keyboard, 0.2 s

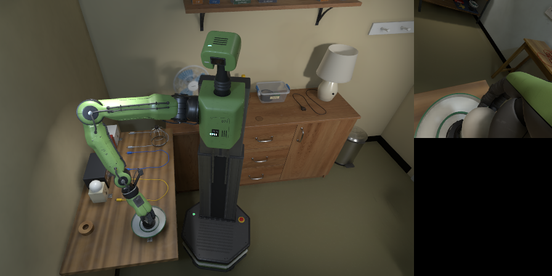R -274 1002 569, -8 99 7, 71 11 -69, 47, tips 13 16 124, 24 78 125, 6 78 125, -10 40 63. Base. Camera 1120, 0 68 73, 100 0 0

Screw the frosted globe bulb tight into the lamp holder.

> r2 i1 e24 l1 x15 index 0 1 1 ring 0 0 -1
